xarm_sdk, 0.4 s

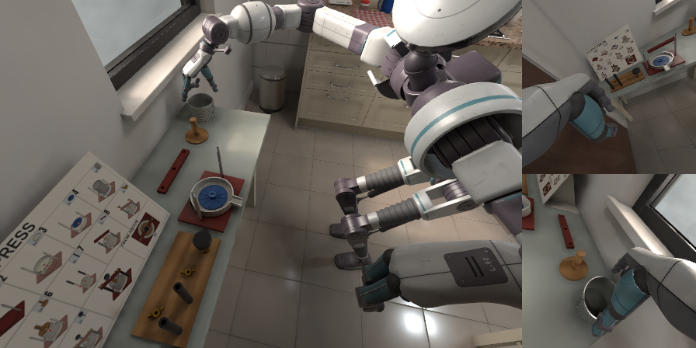R 855 -291 126, 0 0 -100, 84 55 0, 86, tips 21 -14 152, 21 130 153, 8 54 92. L 385 543 331, 0 0 -100, -100 0 0, 28, tips 21 -34 153, 30 -82 155, 6 -82 154. Base. Camera 587 640 715, -1 -64 -77, -100 -2 2
right.set_servo_cartesian([855.5, -290.9, 126.1, -179.9, -0.2, 123.1])
right.set_gripper_position(612)
right.move_thumb(21.2, -14.0, 151.7)
right.move_index(21.5, 129.9, 152.5)
right.move_middle(8.4, 54.2, 92.5)
left.set_servo_cartesian([385.5, 542.8, 331.3, 180.0, 0.0, -90.0])
left.set_gripper_position(202)
left.move_thumb(21.5, -33.5, 152.9)
left.move_index(29.6, -81.9, 154.6)
left.move_middle(5.8, -82.4, 154.3)
base.move(0.0, 0.0, 0.0)

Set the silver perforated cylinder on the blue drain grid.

right.set_servo_cartesian([855.5, -289.9, 124.2, -179.9, -0.1, 123.0])
right.set_gripper_position(610)
right.move_thumb(21.5, -13.7, 152.0)
right.move_index(22.5, 129.9, 152.5)
right.move_middle(8.4, 54.2, 95.5)
left.set_servo_cartesian([385.5, 542.9, 331.3, 180.0, 0.0, -90.0])
left.set_gripper_position(201)
left.move_thumb(21.7, -34.2, 153.1)
left.move_index(29.6, -82.1, 154.6)
left.move_middle(6.0, -81.9, 154.1)
base.move(0.0, -0.1, 0.0)
